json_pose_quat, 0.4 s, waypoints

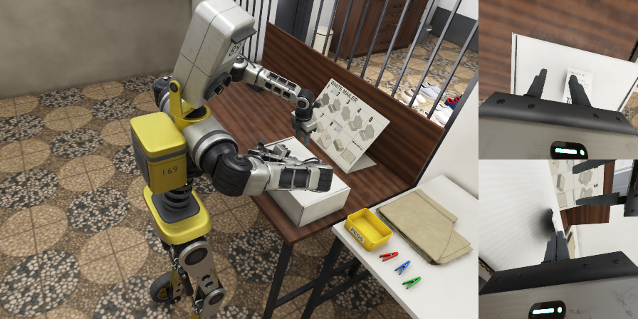R 483 -3 952, 93 -3 -37, 37 -1 93, 0. L 571 63 986, 21 0 -98, -2 -100 -1, 44. Base. Camera -301 -757 1824, 43 63 -64, 86 -51 8
{"right": {"position": [0.483, -0.003, 0.952], "rotation": [0.403, 0.595, 0.575, 0.391], "gripper": 0.000}, "left": {"position": [0.571, 0.063, 0.986], "rotation": [0.002, -0.994, 0.010, -0.104], "gripper": 0.044}, "base": [0.000, 0.000, 0.000]}

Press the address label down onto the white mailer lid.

{"right": {"position": [0.475, -0.001, 0.937], "rotation": [0.411, 0.590, 0.571, 0.396]}, "left": {"position": [0.573, 0.032, 0.972], "rotation": [0.001, -0.994, 0.010, -0.105]}}
